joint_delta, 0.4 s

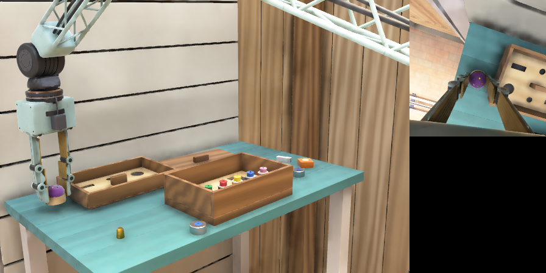R joints 34 62 67 0 51 5, 850 -559 61, 1 -1 -100, -63 -77 0, 51. Torso joints 178. Base. Camera 442 604 484, 1 -97 -24, -100 0 -2

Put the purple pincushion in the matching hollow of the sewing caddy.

R536416626499462490491 B500500500
